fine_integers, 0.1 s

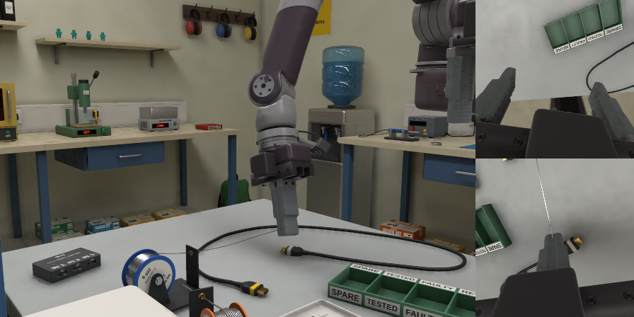R 480 -74 898, 6 38 -92, 29 -89 -34, 0. L 371 183 1082, 0 0 -100, 0 -100 0, 94. Camera 809 515 1110, -38 -91 -15, -92 38 0
48022,-7443,89798,-27356,-3969,-1604,0,37117,18260,108234,31411,0,-47,9400

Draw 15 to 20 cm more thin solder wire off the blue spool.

45606,-8212,89629,-27359,-3981,-1526,0,37105,18260,108240,31416,0,-16,9400
